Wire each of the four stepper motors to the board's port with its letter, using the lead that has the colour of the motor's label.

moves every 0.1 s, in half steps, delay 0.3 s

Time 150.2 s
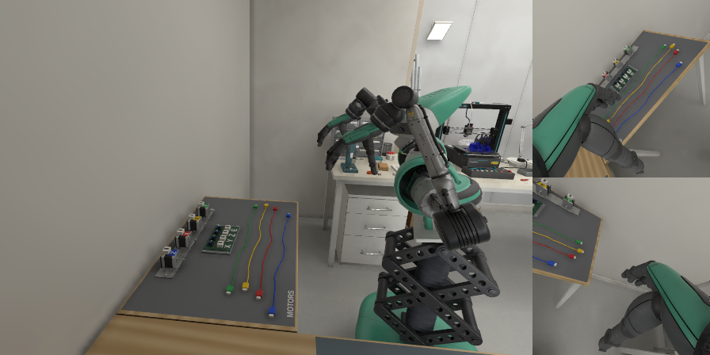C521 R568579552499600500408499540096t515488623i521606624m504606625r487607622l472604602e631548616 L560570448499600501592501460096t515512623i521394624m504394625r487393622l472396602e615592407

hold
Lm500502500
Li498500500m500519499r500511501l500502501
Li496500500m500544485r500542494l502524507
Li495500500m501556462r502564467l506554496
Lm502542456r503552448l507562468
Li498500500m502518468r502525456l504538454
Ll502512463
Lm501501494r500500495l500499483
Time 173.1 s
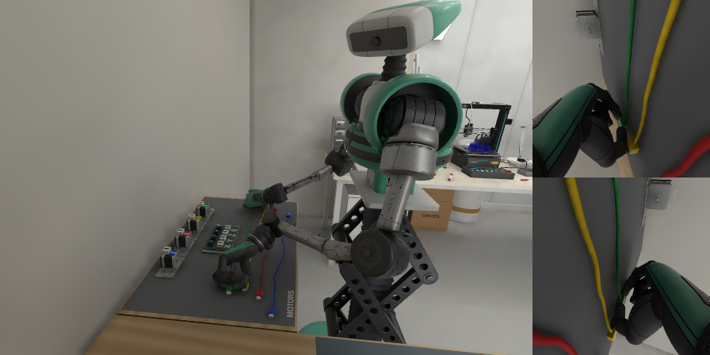C521 R488646543506560579400500508004t518533605i518560607m506544570r490540563l479539556e576598553 L476646410492560421600500490004t516467606i518440607m506457571r490460563l479461557e561598385

R488444493482500502500t500503498i500496498m500500497l500500498 L497446515518500498500t501492496i501509496m500500497l500500498
R480438492472500503500t500503499m500500497r500501498l500501498e494488520 L495438524528500497500t500495497i500506497m500500497r500499497l500500498
R472442494466500502500m500501498 L492440529534498498500t500496498i501505498l500499498
R467450498464502502500l500501499 L489448531536498498500m500499498
R465458498462502503500r499501499l500501500 L485456532538500495500r499498499
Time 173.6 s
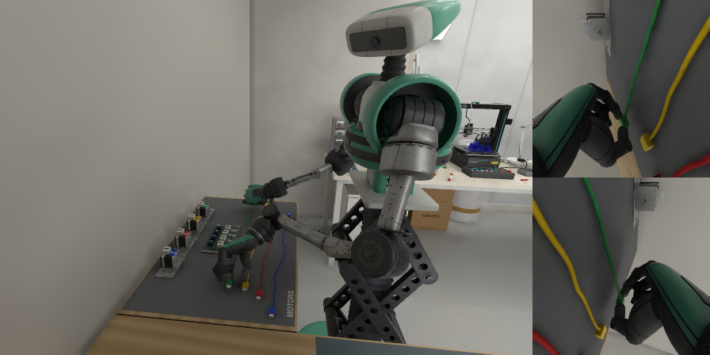C521 R487640542506565576400500508004t518533606i518560608m506544566r490540558l479540553e576597554 L476640412492565424600500490004t517468607i518441608m506456566r490460559l479460553e562597384

R465462498462500505500 L485462532538500495500l500499500
R465464498464500504500 L487466532536500498500
R467468500464500504500 L489472531536500498500t500496498i500503499
R467472500464500502500 L491476531536500498500t500501501i499500502m500501511r500502510l501502508
R480482501476500502500 L494484520524498498500t500498502i500502502
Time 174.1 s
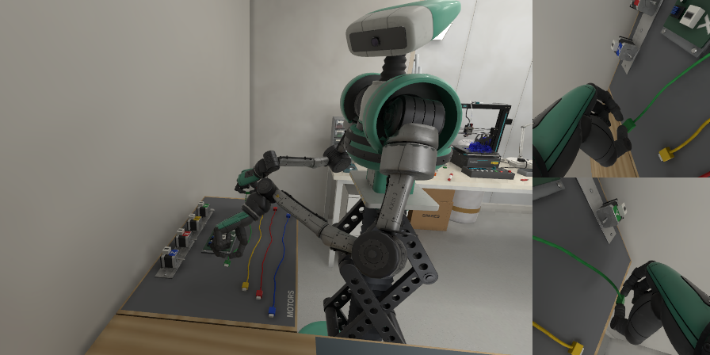C521 R479628540504586551400500508005t518533606i518560608m506545564r490542557l478541552e574595557 L473628421495586449600500491000t517465605i519445606m506455563r490458557l478459551e561597385

R492492500 L498494509t500498502i500503502
Lt500496501
R500498500500500500500 L500500500500500500500t500495500i500502500
Lt500500499i500501499
Lt501498498i501503498m500500499r500500498l500500499
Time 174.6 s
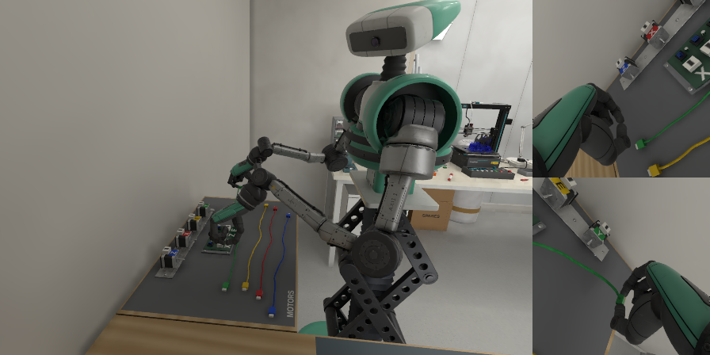C521 R472623539502596529400500508005t518533606i518560608m506545564r490542557l478541552e572594558 L471623428497596471600501491000t517462606i519447608m507457574r490460566l479461559e561598387

Lm500500497r500500497l500500498
L501498498t500497499m500500498r500500498
L503500487490500500500t500500499i500500499m500500498
R502500500 L506500474480502503500t500505501i499492500m500500501r500500501l500500501
L507502468472504503500t500510502i498487500m500500502r500500502
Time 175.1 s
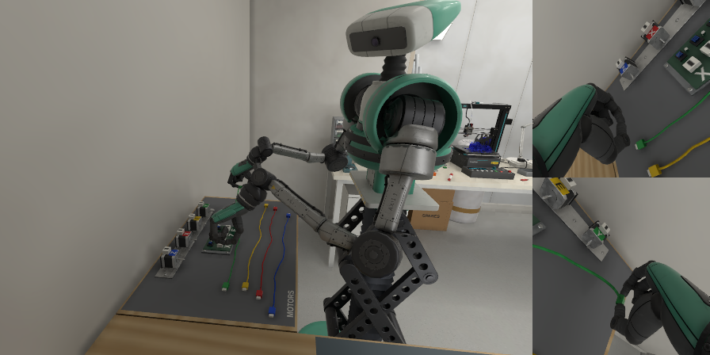C521 R472623539502596529400500508005t518533606i518560608m506545564r490542557l478541552e572594558 L471624428497596471600501491000t518460606i520449608m507457572r490460564l479460558e561598387

L507506468468504503500t500510501i498487500l500500502
L506510472464502504500m500500502
L507516476464502504500t500503499
L506522480464504504500
L505528485466504504500
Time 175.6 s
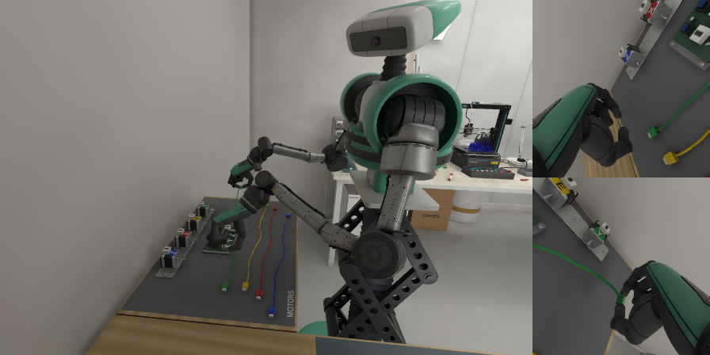C521 R473623539502596529400500508005t518533606i518560608m506545564r490542557l478541552e572594558 L473624422494589455599501489007t518469607i518438608m507457573r490460566l478461559e561597384

L504536491466504504500
L503542495466502504500
L500542500474502502500
L500536500486502501500
L500524500
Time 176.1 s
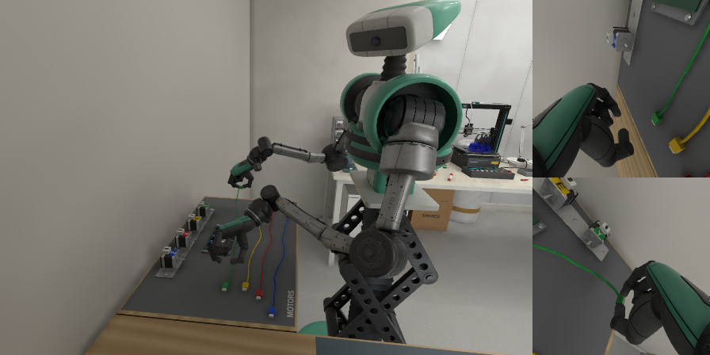C521 R473623539502596529400500508005t518533606i518560608m506545564r490542557l478541552e572594558 L474631415489568427599501486011t518471606i517434608m507457574r490460566l478461560e560597384

L502510500
hold
hold
L499514494
L498528490
